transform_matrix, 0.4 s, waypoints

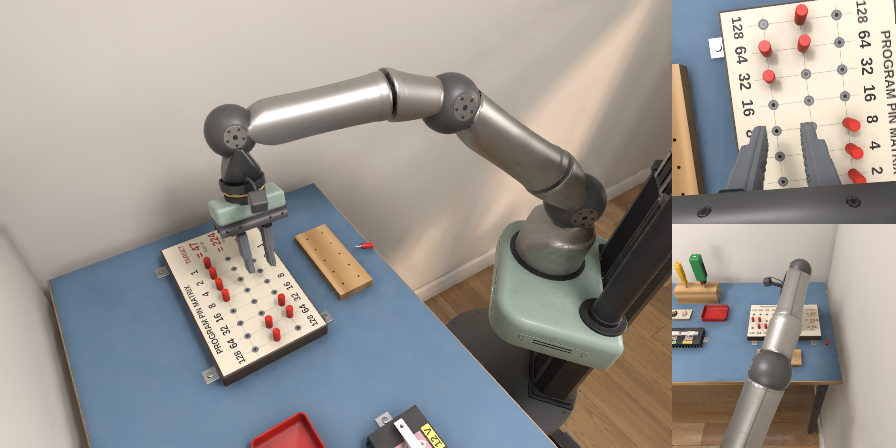R 562 389 907, -22 22 -95, 66 75 1, 26. Base. Camera 299 847 1499, 20 -69 -70, -95 -31 3
matrix: -0.715 0.663 -0.222 0.562 0.627 0.748 0.216 0.389 0.309 0.015 -0.951 0.907; gripper: 0.026
base: 0.000 0.000 0.000

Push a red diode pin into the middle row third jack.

matrix: -0.958 0.250 0.139 0.598 0.248 0.968 -0.026 0.324 -0.141 0.010 -0.990 0.908
